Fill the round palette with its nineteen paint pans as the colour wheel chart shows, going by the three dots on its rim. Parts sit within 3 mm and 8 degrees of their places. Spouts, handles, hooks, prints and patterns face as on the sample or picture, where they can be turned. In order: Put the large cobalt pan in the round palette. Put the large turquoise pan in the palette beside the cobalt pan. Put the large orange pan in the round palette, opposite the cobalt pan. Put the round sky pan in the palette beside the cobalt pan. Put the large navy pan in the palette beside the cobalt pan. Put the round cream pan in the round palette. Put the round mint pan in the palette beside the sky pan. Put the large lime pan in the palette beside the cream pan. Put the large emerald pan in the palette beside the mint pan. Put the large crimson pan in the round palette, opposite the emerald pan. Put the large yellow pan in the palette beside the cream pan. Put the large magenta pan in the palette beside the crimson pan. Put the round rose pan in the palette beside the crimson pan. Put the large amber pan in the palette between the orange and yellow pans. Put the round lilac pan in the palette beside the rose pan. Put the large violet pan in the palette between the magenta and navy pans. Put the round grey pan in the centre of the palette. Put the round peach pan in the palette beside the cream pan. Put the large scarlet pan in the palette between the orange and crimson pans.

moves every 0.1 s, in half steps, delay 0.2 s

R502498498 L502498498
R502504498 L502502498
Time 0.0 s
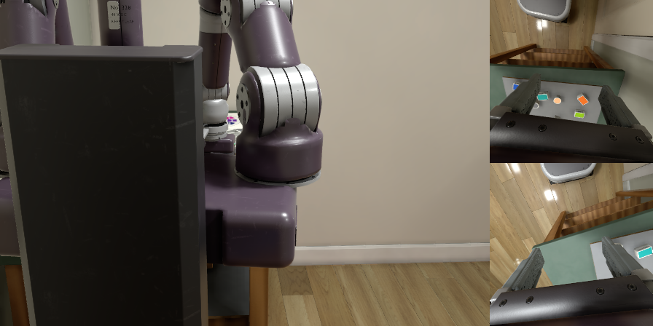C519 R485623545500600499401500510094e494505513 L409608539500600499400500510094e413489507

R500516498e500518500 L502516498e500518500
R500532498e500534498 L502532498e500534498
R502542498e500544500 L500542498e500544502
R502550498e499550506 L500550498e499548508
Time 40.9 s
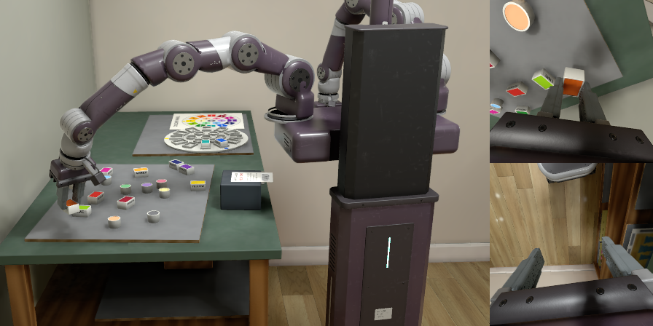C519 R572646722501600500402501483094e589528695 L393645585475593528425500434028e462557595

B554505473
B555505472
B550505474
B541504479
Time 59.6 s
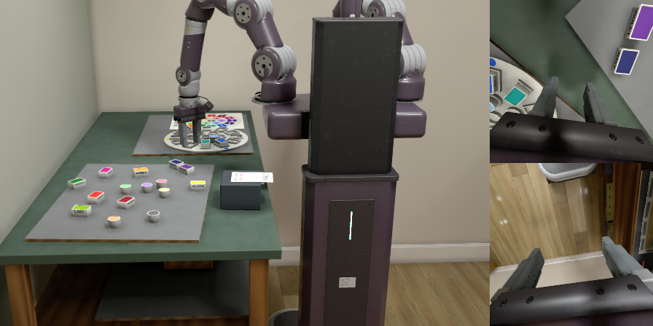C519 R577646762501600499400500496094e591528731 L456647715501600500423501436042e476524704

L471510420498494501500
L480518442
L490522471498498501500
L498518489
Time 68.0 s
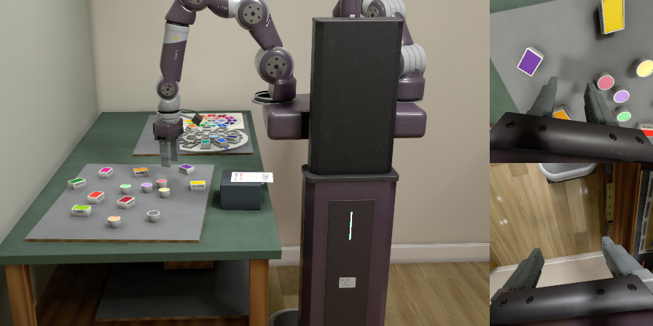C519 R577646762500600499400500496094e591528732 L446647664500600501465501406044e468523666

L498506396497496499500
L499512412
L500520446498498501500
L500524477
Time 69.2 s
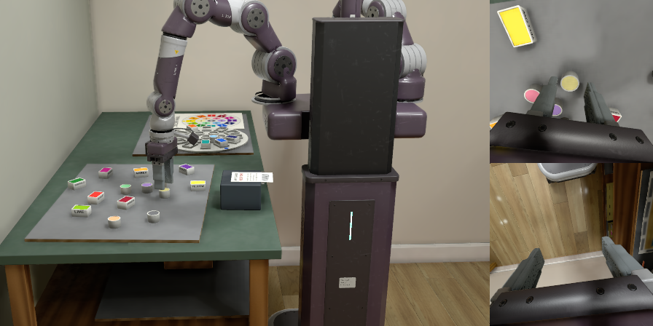C519 R577646761501600499400500496094e591528731 L446653634500600500469500405044e468530645

L503516501
L502508499
hold
hold
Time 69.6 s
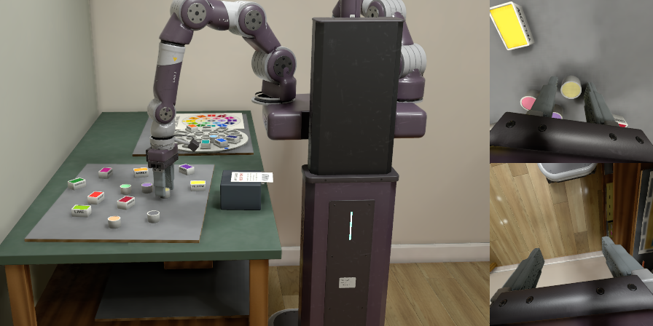C519 R577646761501600499400501496094e591528731 L446657634500600500469500405044e466534644

L501498502500500500482
hold
L502498499
hold
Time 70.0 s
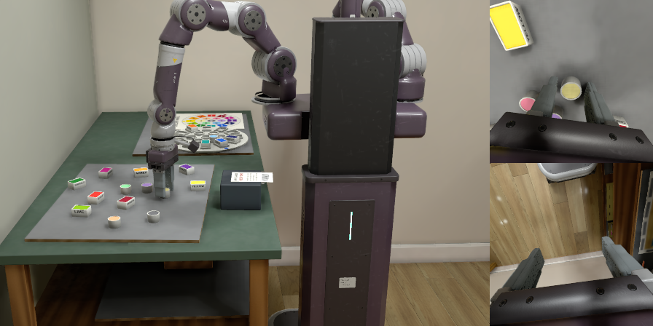C519 R577646761501600499400501496094e591528731 L446658634500600500469500405042e466534644

L502496499
L502484499500500500495
L502470503
L503454521
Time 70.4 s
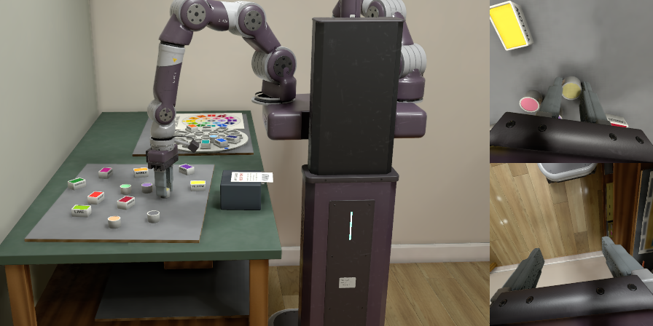C519 R577646761501600499400501496094e591528731 L446657634500600500469500405030e466534644

L505444544
L505460571
L508482595
L508494607
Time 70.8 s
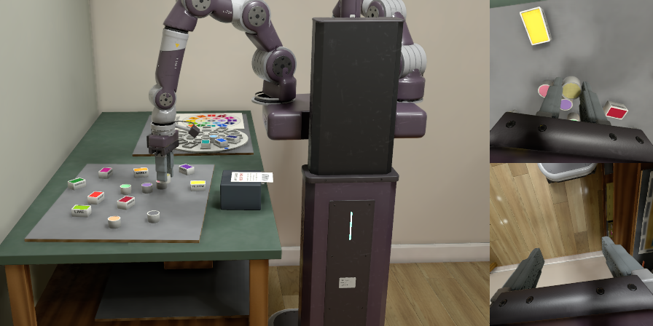C519 R577646761501600500400501496094e591528731 L446647641500600500469499405030e470526649

L507498610
L507500610
L508500607
L508498607
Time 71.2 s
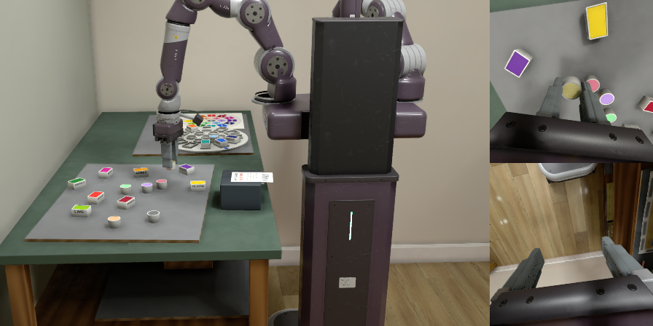C519 R577646762501600499400501496094e591528731 L447646664500600499469499405030e469522665

L509498609
L509500609
L509500609
L508498607
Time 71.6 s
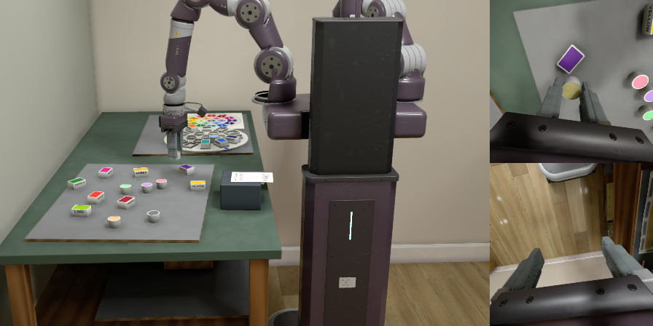C519 R577646762501600499400501496094e591528731 L449646687500600499469499405030e470522681

L509498609
L508500607504500500500
L508498607
L508498607
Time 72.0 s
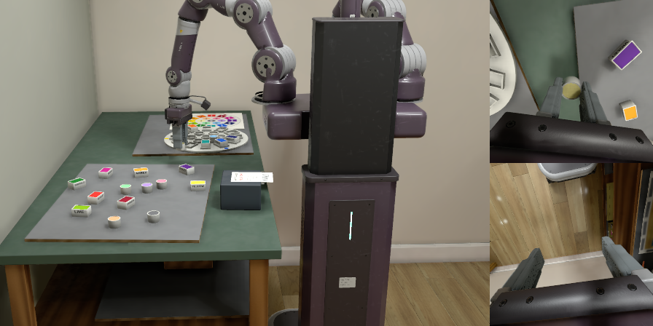C519 R577646762501600499400501496094e591528731 L450646711500600498469498405030e473524697

L508498607
L510498606
L509498609
L507498605
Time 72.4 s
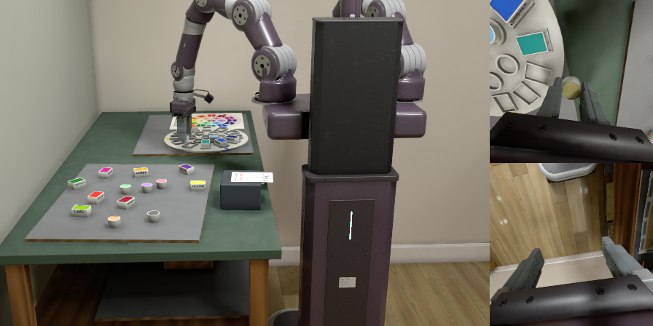C519 R577646762501600499400501496094e591528731 L451646735500600499469499405030e477527711

L509498604
L509498597
L507502586
L504514565
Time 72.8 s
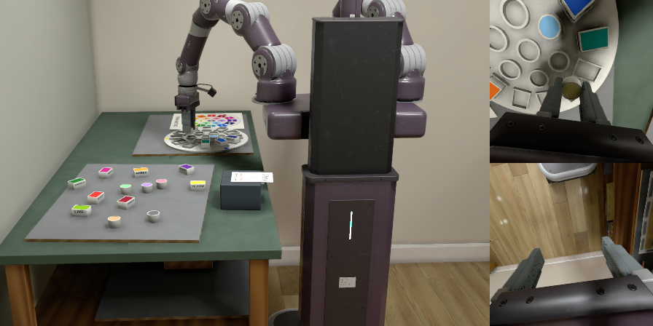C519 R577646762501600499400501496094e591527731 L453646760500600499469499405030e481536725

L503524540
L502524520
L501518506
L503508501
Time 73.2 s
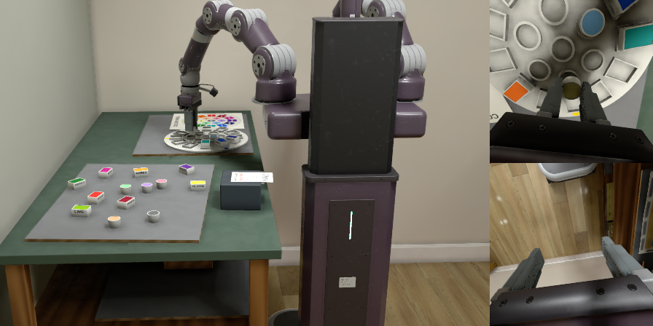C519 R577646762501600499400501496094e591527731 L453650771500600499469499405030e482542730

hold
hold
hold
hold
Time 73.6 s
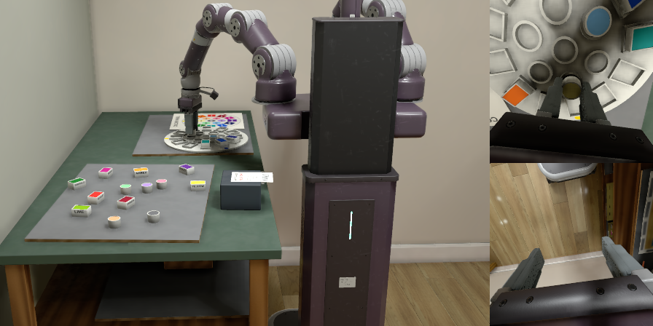C519 R577646762501600499400501496094e591527731 L453652771500600500469500405030e482545731

L502500499
L503504498
L502506499
L499506498
L499508498
L502510499
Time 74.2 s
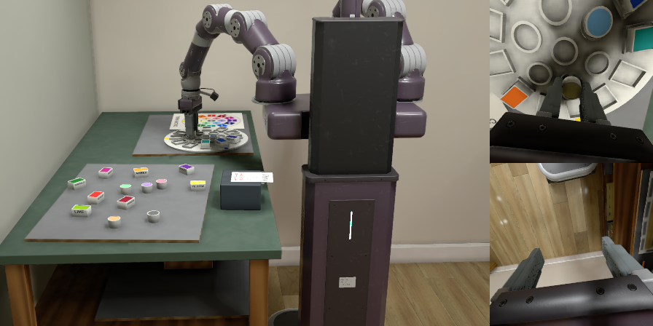C519 R577646762501600499400501496094e591527731 L453654771500600500469500405030e481546732

L503506498
hold
hold
L502500499500500500510
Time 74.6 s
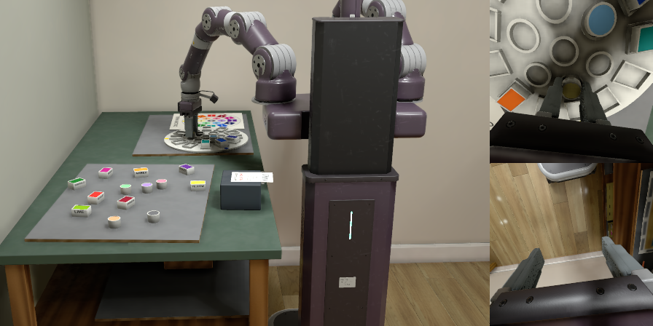C519 R577646762501600499400501496094e591527731 L453656771500600500469500405030e481547732

L502500499500500500508
hold
hold
L502492499
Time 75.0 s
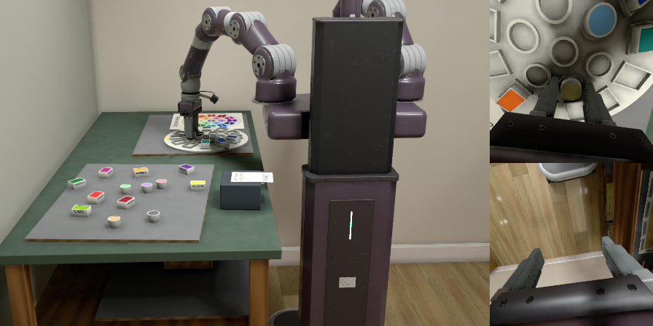C519 R577646762501600499400501496094e591527731 L453656771500600500469500405038e481547732

L503476498
L500462493
L494460471
L488464444500500500506
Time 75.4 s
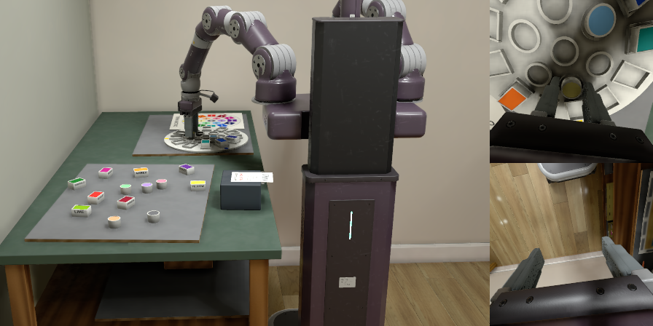C519 R577646762501600499400501496094e591527731 L453654771500600500469500405038e481546732

L480478419
L474490402
L472496395
L471498394
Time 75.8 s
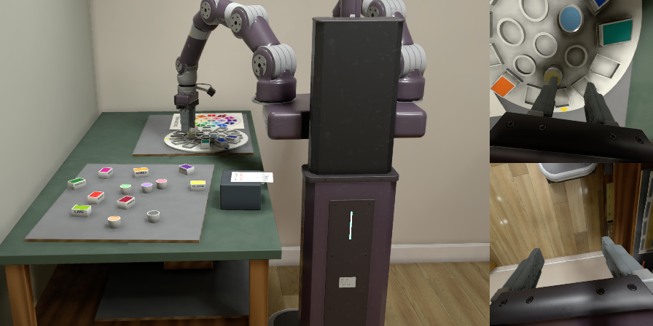C519 R577646762501600499400500496094e591527731 L450647760500600501469500405044e480537725

L473498397
L472498395
L472498395
L472498395
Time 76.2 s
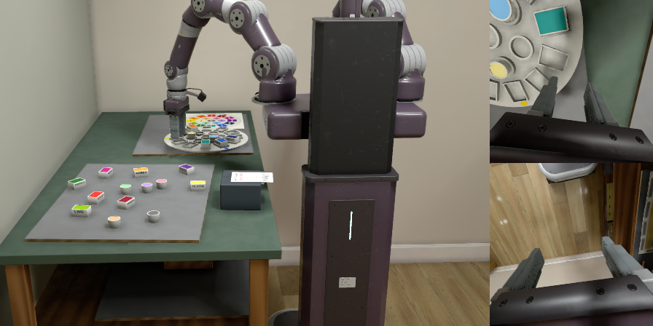C519 R577646762501600499400501496094e591528731 L444647738500600501469501405044e474531712

L472498395
L474500394
L472498395
L472498395
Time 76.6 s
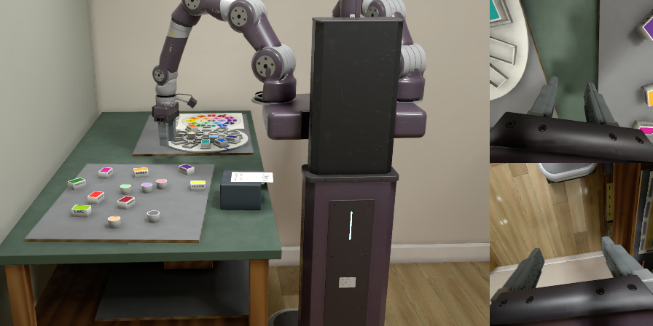C519 R577646762501600499400500496094e591528731 L437647715500600501469501405044e469528699

L473498393496500500500
L474498394
L472500395
L471500394
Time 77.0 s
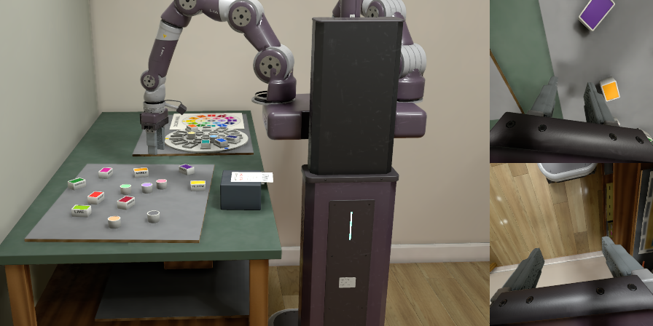C519 R577646762500600499400500496094e591528732 L431647692500600501469501405044e464528685

L471498394
L472498395
L472498395
L472500395
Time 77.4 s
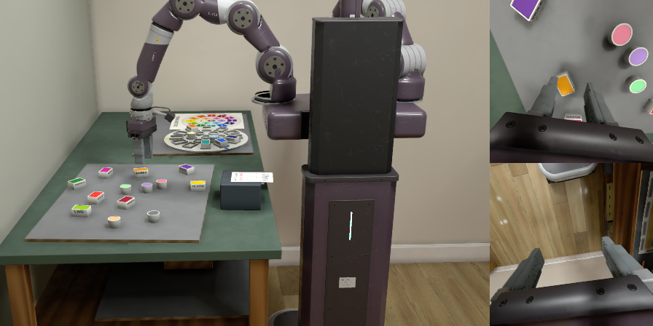C519 R577646762500600499400500496094e591528732 L425647670500600501469501405044e461529670

L475504403
L478512416
L487520447
L496522477
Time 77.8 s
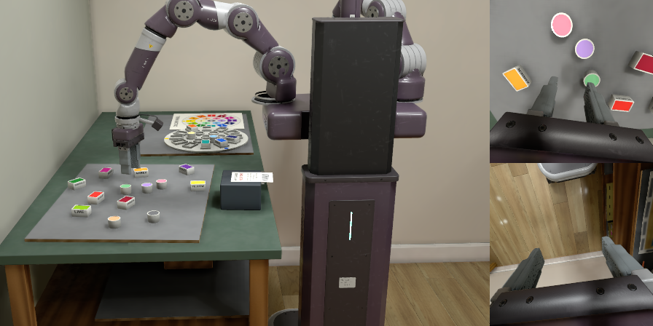C519 R577646761500600499400500496094e591528732 L419647648500600501469501405044e459534657

L499514494
hold
L502498499
hold
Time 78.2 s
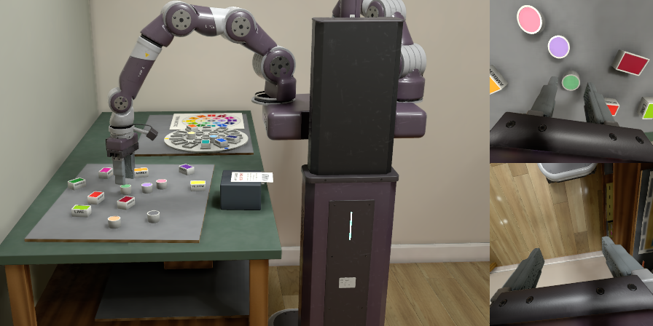C519 R577646761501600499400501496094e591528732 L417652641500600500469500405044e458538653

L502500499
L502508499
L503518501
L503522501
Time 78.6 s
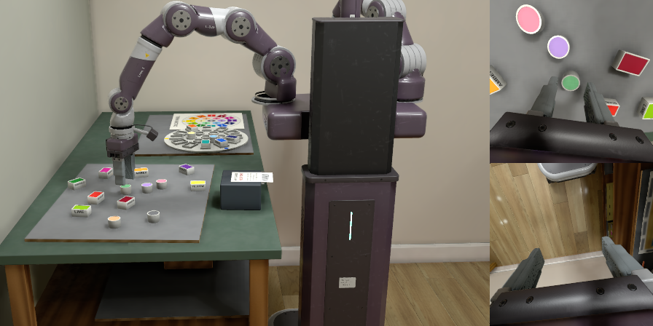C519 R577646761501600499400501496094e591528732 L417652641500600500469500405044e458538653

L502522499
L502516499
L502506499
L503502501
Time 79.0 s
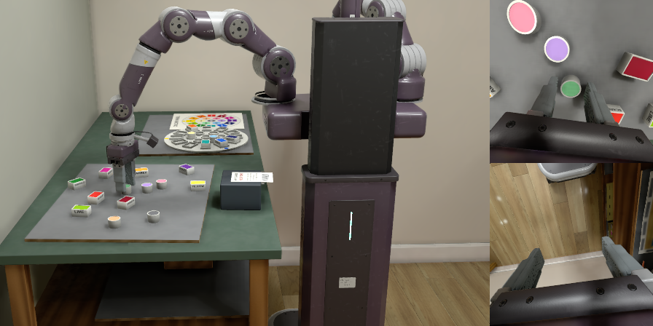C519 R577646761501600499400501496094e591528732 L417657641500600500469500405044e456542652

hold
L502498499500500500482
hold
hold
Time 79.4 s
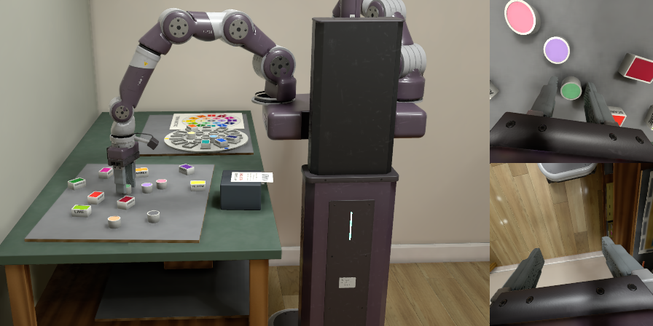C519 R577646761501600499400501496094e591528732 L417658641500600500469500405038e456543652

hold
L503490501500500500495
L503476501
L505460509
L512444523
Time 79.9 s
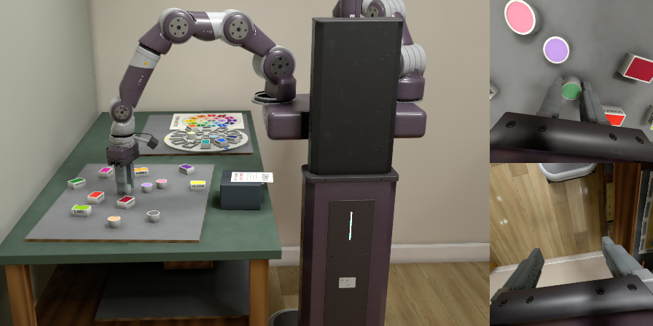C519 R577646761501600499400501496094e591528732 L417657641500600500469500405030e456542652

L520448549
L530472578
L537490597
L538498603
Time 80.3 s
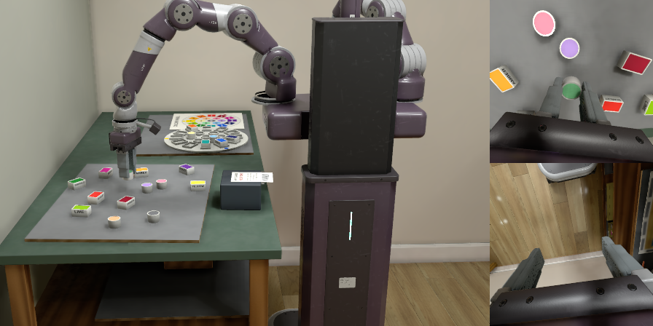C519 R577646761501600500400501496094e591528732 L419647647500600500469500405030e460533657

L539498605
L541498604503500501500
L540498602
L540500602
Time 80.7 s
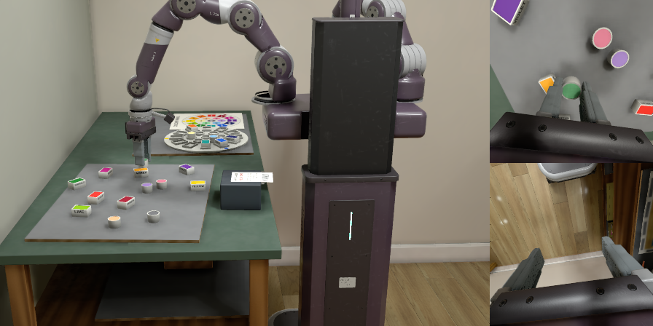C519 R577646762501600499400501496094e591528731 L427646669500600499469499405030e463528670

L538500603
L537498601
L540498602
L541500604
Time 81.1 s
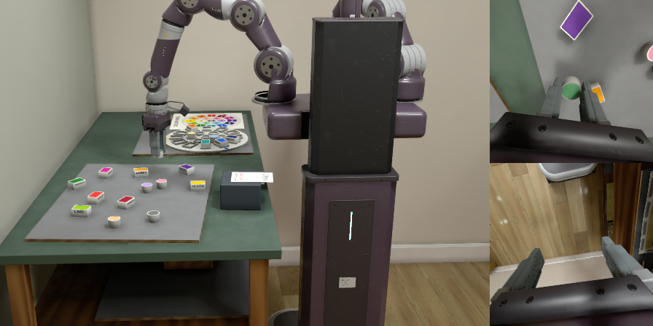C519 R577646762501600499400501496094e591528731 L435646691499600499469499405030e466526685

L540498602
L539498600
L541498604503500498500
L538498603
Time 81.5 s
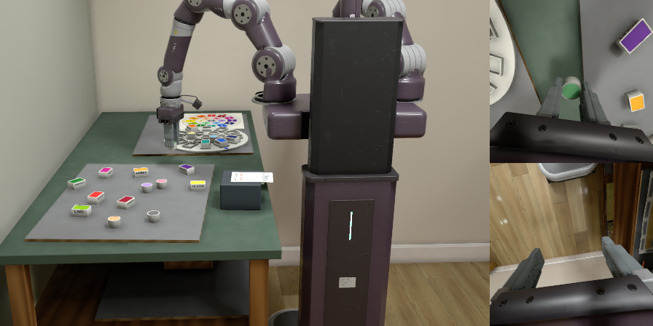C519 R577646762501600499400501496094e591528731 L443646713499600499469498405030e472526699

L540498602
L538498603
L537498597
L536498591
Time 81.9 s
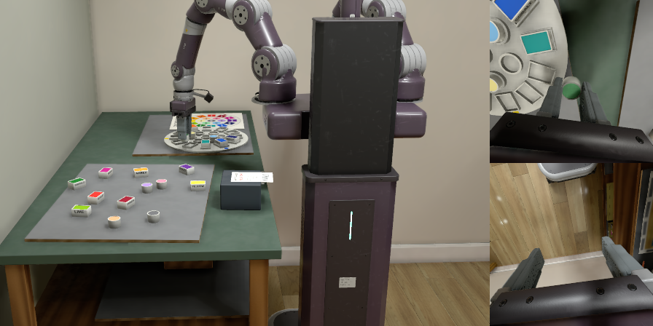C519 R577646762501600499400501496094e591528731 L452646736500600499469499405030e478528713

L530506573
L522520552
L514526531
L505522513
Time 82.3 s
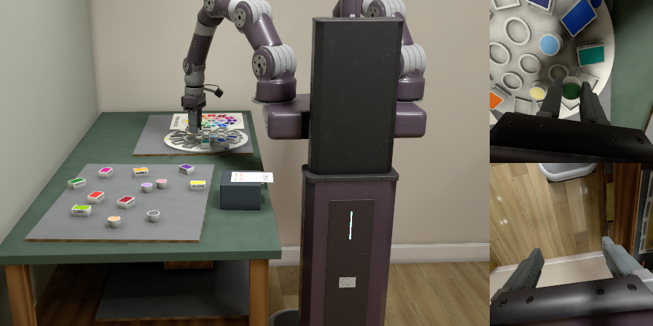C519 R577646762501600499400501496094e591527731 L459647756500600499469499405030e484533723

L501512502
hold
hold
hold
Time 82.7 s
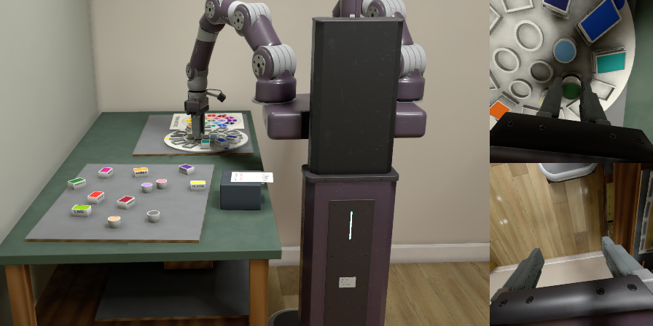C519 R577646762501600499400501496094e591527731 L460652760500600500469500405030e484537727

L502498499
hold
L504502500
L506506499
L503506498
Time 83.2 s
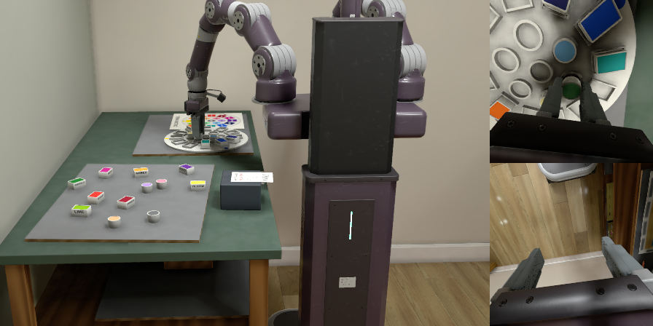C519 R577646762501600499400501496094e591527731 L460652760500600500469500405030e484538727

L501506497
L501510497
L502512499
L502506499
